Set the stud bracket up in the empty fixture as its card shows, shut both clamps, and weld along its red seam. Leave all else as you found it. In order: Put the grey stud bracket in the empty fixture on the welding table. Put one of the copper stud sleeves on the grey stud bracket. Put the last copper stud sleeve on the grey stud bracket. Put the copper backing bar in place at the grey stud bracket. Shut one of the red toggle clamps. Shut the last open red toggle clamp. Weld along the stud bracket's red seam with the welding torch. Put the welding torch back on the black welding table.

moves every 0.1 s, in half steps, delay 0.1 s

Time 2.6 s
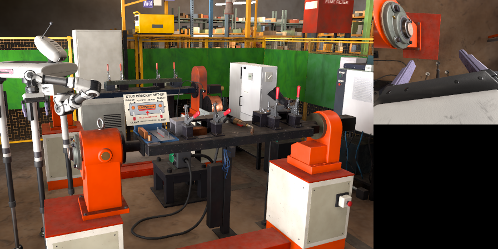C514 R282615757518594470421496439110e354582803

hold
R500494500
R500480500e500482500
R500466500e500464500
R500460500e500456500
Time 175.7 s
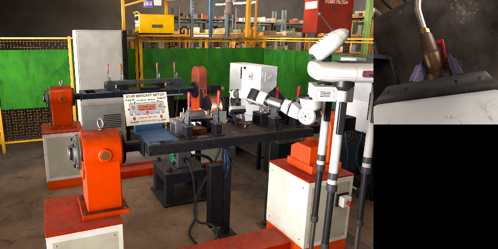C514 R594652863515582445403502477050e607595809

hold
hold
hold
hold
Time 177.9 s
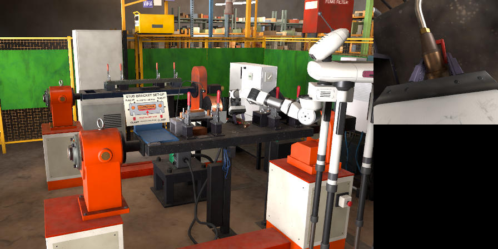C514 R594652864515582444403502477051e608595809

R500494500494500501500
Re500500500
Re489506490
R500500500501500502500e481510482
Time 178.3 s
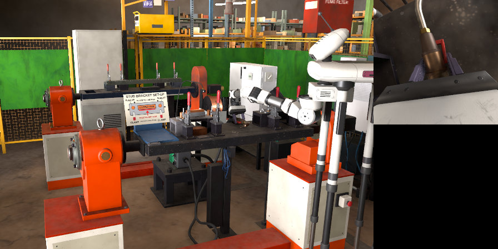C514 R594652864515580442403501477051e611593812

R500498500501500502532e481510482
R500502500504500500500e484508485
hold
hold
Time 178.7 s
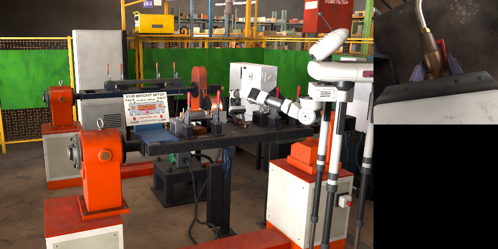C514 R593652863515582445403502477060e608595809

hold
R500500500
hold
R502488495504502498500
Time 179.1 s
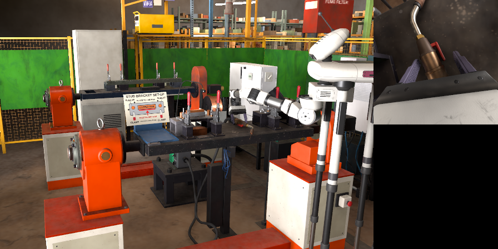C514 R594652864514582444403501477083e608595809

R507472486505502497500
R508460479504500500500
R509454476503500501500
R510446475507498501500e486446456
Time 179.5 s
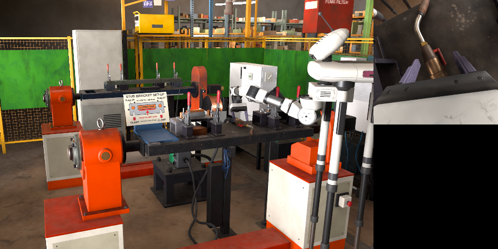C514 R595644860514584447402502478083e604588802

R511440473513496505500
R511434466520494506500
R512428464528494507500
R514426463531492510500e478446400
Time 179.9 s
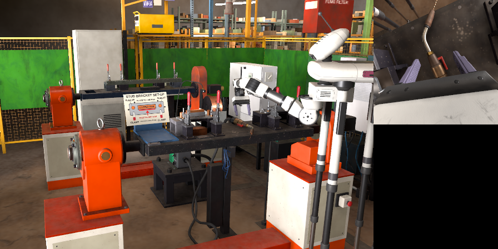C514 R598630853511591461403501475083e600573786

R516424464531492510500e471476401
R514422465531492510500e471494405
R512422464531492510500e475500413
R512426464528492509500e484496419
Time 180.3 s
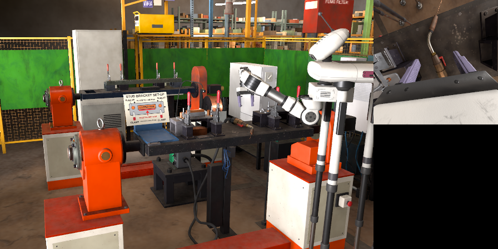C514 R601615846506598481405500470083e596569770

R511430466526492508500e492492426
R510442473523494507500e492504446
R507458481516496506500e492510464
R504476489508498503500
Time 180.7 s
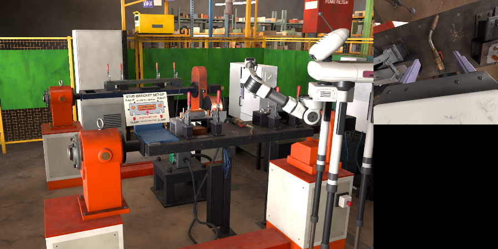C514 R603601839500600500406500465083e594569754

hold
hold
hold
R500500500
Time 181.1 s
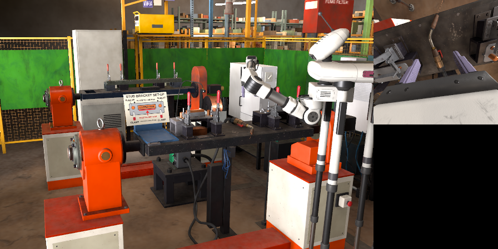C514 R603599838499600502407500465083e593569751

hold
R500500500
R498504501
R497506499
hold
R500500500502500499500
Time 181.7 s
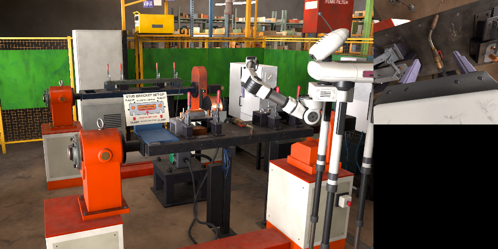C514 R603600838499600502406500465083e593570751

hold
hold
hold
hold
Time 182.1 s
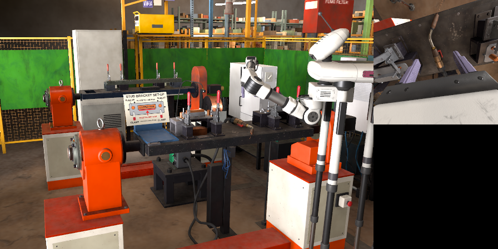C514 R603600838499600503406500465083e593570751

hold
hold
hold
hold
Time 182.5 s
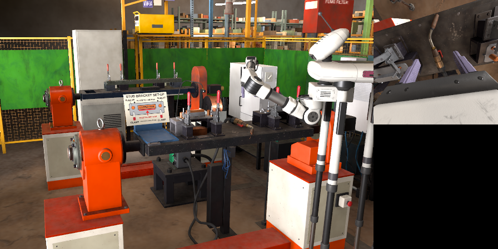C514 R603600838499600503406500465083e593570751

hold
hold
hold
hold
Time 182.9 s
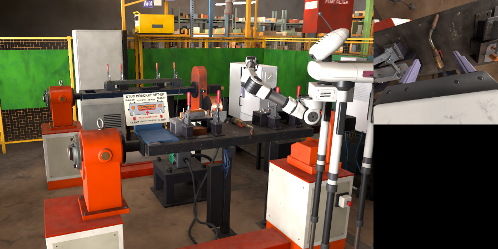C514 R603600838499600503406500465083e593570751

done
